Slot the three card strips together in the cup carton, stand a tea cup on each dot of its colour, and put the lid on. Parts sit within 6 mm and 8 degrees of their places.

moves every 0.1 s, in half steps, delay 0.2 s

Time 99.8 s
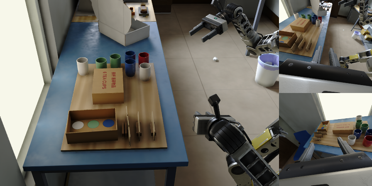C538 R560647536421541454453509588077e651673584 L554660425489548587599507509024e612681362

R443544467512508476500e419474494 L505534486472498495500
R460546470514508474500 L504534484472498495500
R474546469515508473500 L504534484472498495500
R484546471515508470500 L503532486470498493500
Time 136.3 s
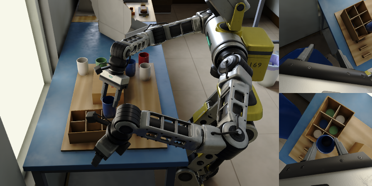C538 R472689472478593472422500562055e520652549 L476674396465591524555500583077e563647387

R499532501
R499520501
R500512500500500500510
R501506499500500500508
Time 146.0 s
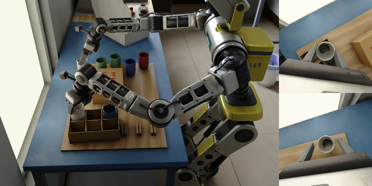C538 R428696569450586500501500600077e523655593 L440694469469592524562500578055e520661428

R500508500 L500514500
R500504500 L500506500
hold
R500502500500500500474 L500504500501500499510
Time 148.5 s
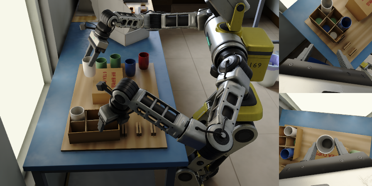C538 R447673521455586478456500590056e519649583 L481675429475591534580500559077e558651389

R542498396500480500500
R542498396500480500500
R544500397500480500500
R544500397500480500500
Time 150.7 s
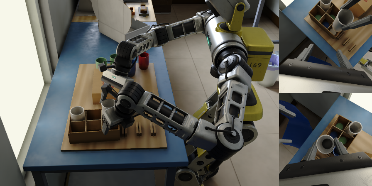C538 R474679456469586460421501562056e522648541 L483674427475590535581500558077e561650388

R500558500
R500554500
R500544500
R501534501
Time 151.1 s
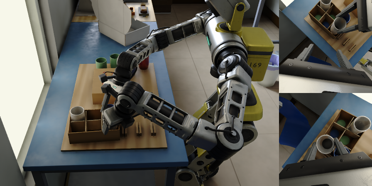C538 R474691456469586460421501562056e523654541 L483674427475590535581500558077e561650388

R500520500
R500510500500500500510
R500504500500500500507
L500500500
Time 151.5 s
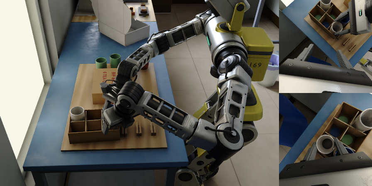C538 R474697456469586460421500562056e524656541 L483674427475590535581500558077e561650388

hold
R500498500
R500490500
R500478503 L500500503
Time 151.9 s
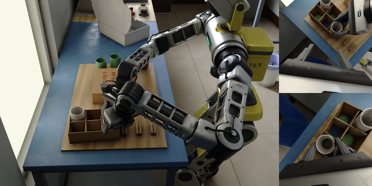C538 R474698456469586460421500562063e524656542 L483674427475590535581500558077e561650388

R500462511500502500500 L500502514500502500500
R499452527500506500514 L502504532500504500500
R498458554499508501500e482502553 L504506559499506499500
R497472581499508501500 L506508583499508499500
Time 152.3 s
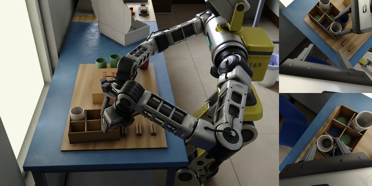C538 R474691458468586460422500563069e522654545 L483675430476590535582500557077e560650388

R497484600500508500500 L506512600500510500500
R498490609500510500500 L505512605500512500500
R498494612500510500500 L505510607500512500500
R498496612500510500500 L505510607500512500500
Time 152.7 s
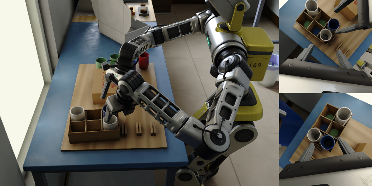C538 R473686478465586462427500568077e519657564 L484677450479591536586500551077e551656394

R498496612500510500500 L506512606500512500500
R498496612500508500500 L506512606500512500500
R498494612499508501500 L507512607500512500500e443528565
R498494612499510501500 L507512607500510500500
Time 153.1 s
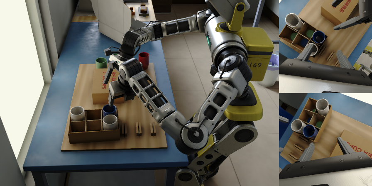C538 R473685502462585464432500573077e522659585 L485679472482591538590500543077e539662404

R498494612500510500500 L505510607501510501500
R496494610500510500500 L503510606501512501500
R496494610500510500500 L506512606500512500500
R498494612500510500500 L506512606500512500500
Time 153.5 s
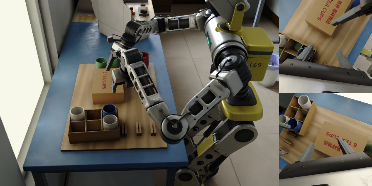C538 R472683526458584466437500578077e529660604 L487682495485591539593500536077e527666419

R499494610500510500500 L506510606500512500500
R498494609499510501500 L506512606500512500500
R496492610499510501500 L506510606501510501500
R498494612500508500500 L506510606501510501500
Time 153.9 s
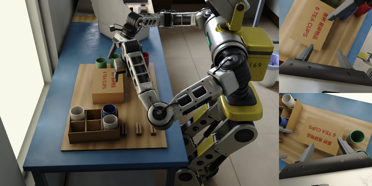C538 R472682550455584469443500582077e541658619 L488684518489591540596500527077e519667437

R498494612500508500500 L506510606500512500500e485498591
R498494612500510500500 L506512606500512500500
R498494612499510501500 L506512606500512500500
R496492610499510501500 L505510605501510501500
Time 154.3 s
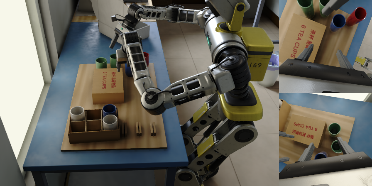C538 R472681573453584472449500586077e553655630 L489687541492591541598500519077e516666456

R496494608500510500500 L506510600501510501500
R497494598501510501500 L506510592501510501500
R498496574 L503506569500508500500
R499496550500504500500 L501504545
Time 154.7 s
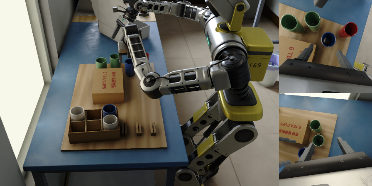C538 R471679596450583475455500589077e563651636 L491689562495591541599500511077e516661475

R500498523 L500502520
R500500506 L499500504501500501500
L499500499
hold
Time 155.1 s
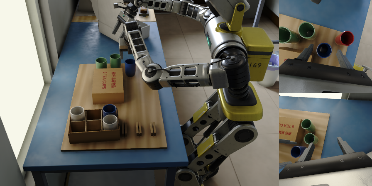C538 R471679603450583476457500590077e566650637 L491690568496591541600500509077e517659481

L500502500
R500500500 L500510500
L500522497
L500534497
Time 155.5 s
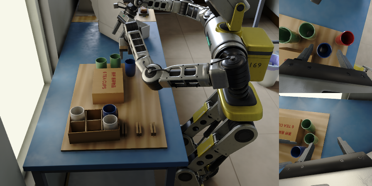C538 R471679603450583476457500590077e565650637 L491690568496591541600500509077e517660481

L501540499
L500532500
L500518500
L500508500
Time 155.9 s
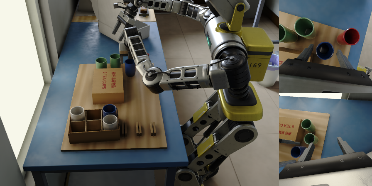C538 R471679603450583476457500590077e565650637 L491698568496591541600500509077e518663480

hold
hold
L500500500500500500474
hold
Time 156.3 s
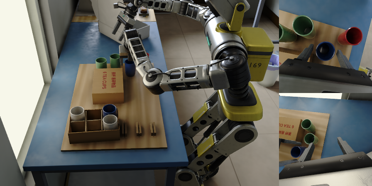C538 R471679603450583476457500590077e565650637 L491699568496591541600500509077e519664479

hold
hold
L500498500
L500488500
L500472500500498500500e499492504
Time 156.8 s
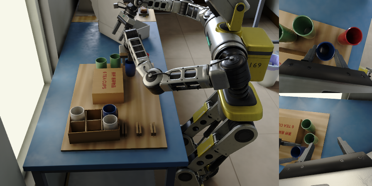C538 R471679603450583476457500590077e565650637 L491699568496591541600500509056e519664479

L500446500500494500500e496482507
L500424500500490500500
L497410494500486500500
L494410483500484500500
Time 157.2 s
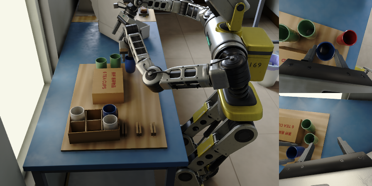C538 R471679603450583476457500590077e565650637 L491688568494591541599500514056e518660481

L487432459500482500500
L479458435500482500500
L475482414501482499500
L470494401501482499500e492522422
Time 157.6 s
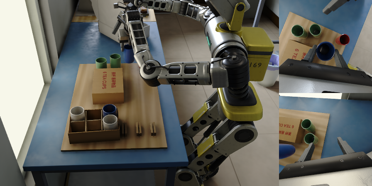C538 R471679603450583476457500590077e566650637 L488674560489591540597500526056e514654475

L469500397500482500500e497526419
L469500394500482500500
L470502396499482499500
L469500394499482499500
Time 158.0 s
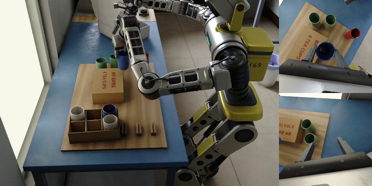C538 R471679603450583476457500590077e566650637 L482673538484591539592500539056e513658458

L470500396500482500500
L469500394500482500500
L469500394500482500500
R499500499 L470500396499482499500e523508436
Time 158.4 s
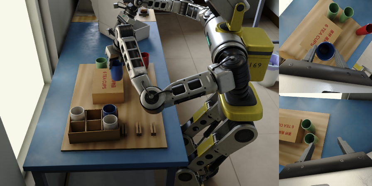C538 R471679603450583476457500590077e565650637 L475673516479591537586500551056e515660441

R493504487 L470500396499482501500
R484510471 L469500397499482501500
R471516447 L469500394500482500500
R458522429 L469500394500482500500
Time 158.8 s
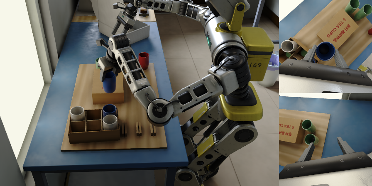C538 R469680600450583476457500590077e563651636 L469673494474591533578500562056e521661427

R452526415 L469500394500482500500
R450528410 L470500396499482499500
R450526413 L471504400500482500500
R453524419 L473510410500484500500
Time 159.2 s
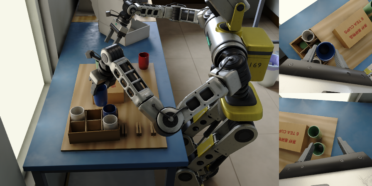C538 R460685583450583476456500590077e550657627 L462673471470591529570500572056e527659416

R465518438 L479510432500488500500
R480512461 L488508458500492500500
R490506485 L495504482
R497500494 L498500493
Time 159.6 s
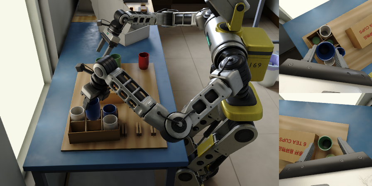C538 R452689569450583476457500590077e540660618 L457675456468591527563499578056e531658410

hold
hold
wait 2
L500498503
hold
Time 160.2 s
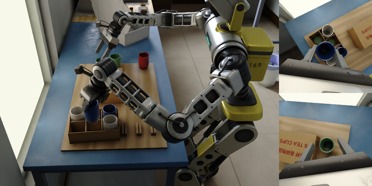C538 R452689569450583476457500590077e540660617 L457676455467591526562500578056e531658410

hold
hold
R500504500 L501506501
R500508500 L501514501
R500514500 L501528499
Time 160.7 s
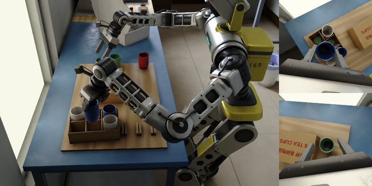C538 R452689569450583476457500590077e540660618 L457676456467591527562500578056e531659410

R501516501 L501540499
R501520501 L501552499
R501522501 L500558500
R500522500 L500558500e511528503
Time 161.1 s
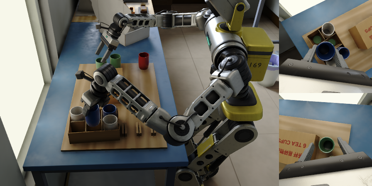C538 R452693569450583476457500590077e541661618 L457684456467591527562500578056e534662409

R500522500 L500554500
R500518500 L500544500
R500512500 L501532499
L501520499
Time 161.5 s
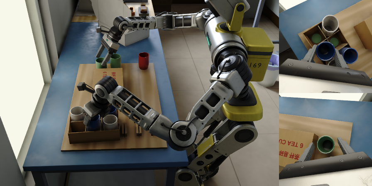C538 R452697569450583476457500590077e541663617 L457695456467591527562500578056e536667409

R500504500 L500510500
hold
hold
R500500500500500500475 L500506500499500499510
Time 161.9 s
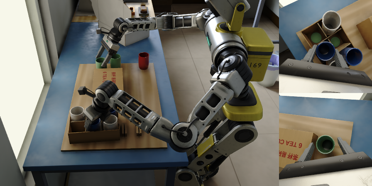C538 R452698569450583476457500590077e541663617 L457698456467591526562500578056e537668409

L500506500499500499507
hold
R500500500
R500498500 L500496500
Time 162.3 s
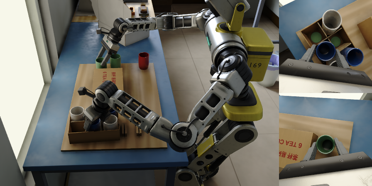C538 R452698569450583476457500590056e541663617 L457699455468591526562500578063e537668409

R500488500500500500496 L500490500
R501470499 L500482500
R500442497499496501500 L504466496501502501500
R500418497500492500500 L510452490500506500503
R500406492501490501500 L524448476500510500500
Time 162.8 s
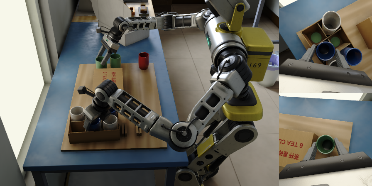C538 R452694569450583476456500590056e541661618 L457696456468591526563500578063e536666409

R501410479500488500500 L535450461500512500500
R503436450500488500500 L547458445500516500500
R504464424500488500500 L557464435500518500500
R504486401500488500500 L561468431500518500500
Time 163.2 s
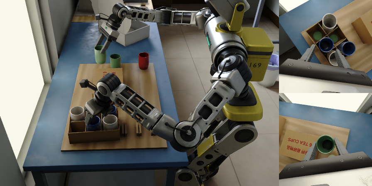C538 R452675565452583472449500586056e536654615 L463685449469591528568500573066e541662402

R502494391500488500500 L560470433501516499500
R504500387500488500500 L557472438501516499500
R505500388499488501500 L551474444500514500500
R505498388499488501500 L537478458500512500500
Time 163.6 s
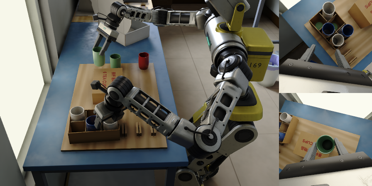C538 R453673544455583468442500581056e528653604 L476678435473591532577500564066e554655392

R505500388500488500500 L522486474
R504500387500488500500 L510496487
R504498387500488500500 L504500496500502500500
R504498387499488501500
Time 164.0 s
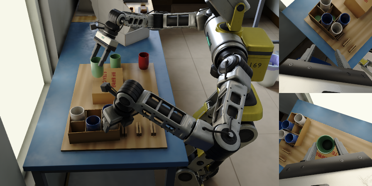C538 R454673520458583464435500576056e521652589 L483674427475591534581500559066e560651388

R504498387499488501500
R505500388500488500500
R505500388500486500500
R505504394499488501500
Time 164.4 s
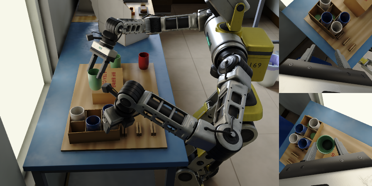C538 R454673496461583460428500570056e517648570 L483674427476591534582500558066e561650388

R505508402499490501500
R503508428501492501500
R501508453501494501500
R498504479
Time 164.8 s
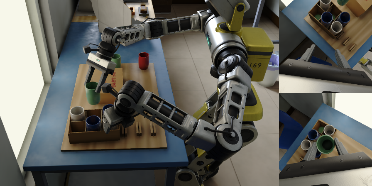C538 R456674474465583457423500563056e518645552 L483674427476591534582500558066e561651388

hold
hold
hold
hold
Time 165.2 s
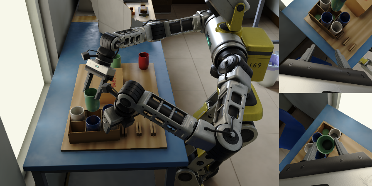C538 R455675470465583456421499562056e519644549 L483674427476591534582500558066e561651388

hold
L500500497
hold
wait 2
R501506499
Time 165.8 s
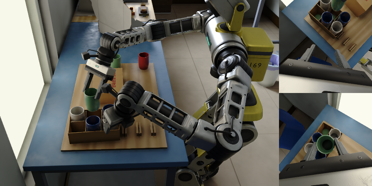C538 R455675470465583456422499562056e519644549 L483674427476591534582500558066e561650388

R501514499
R500526500
R499540501
R500552500499500499500
R501558499
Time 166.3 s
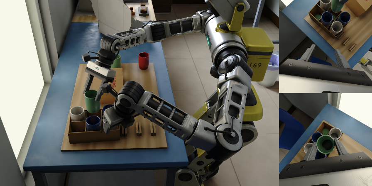C538 R455679470465583456422499562056e519647549 L483674427476591534582500558066e561650388

R500558500
R500554500
R500542500
R501532499
